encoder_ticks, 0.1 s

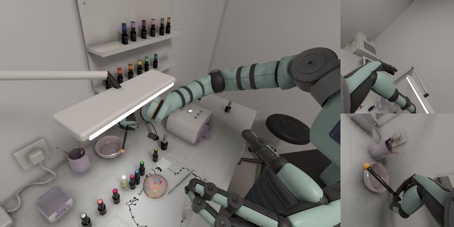R joints 39 55 -40 86 36 -80 71, 581 -418 103, 5 -41 -91, 97 -21 15, 0, tips 15 31 90, 16 46 91, 5 37 53. L joints 38 13 -26 137 20 -87 151, 467 15 442, 52 -85 8, -85 -51 12, 81, tips 13 10 103, 18 -89 104, 3 -89 105. Torso joints 268. Camera 568 114 588, -23 -77 -60, -97 22 10
2489,2670,1591,3030,2463,1138,2859,0,15,31,90,16,46,91,5,37,53,2475,2199,1754,3610,2273,1058,3767,81,13,10,103,18,-89,104,3,-89,105,268

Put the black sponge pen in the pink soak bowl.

2520,2617,1581,2951,2381,1081,2917,0,16,36,87,17,41,88,5,37,53,2475,2200,1754,3610,2273,1059,3767,81,13,10,103,18,-89,104,3,-89,105,268
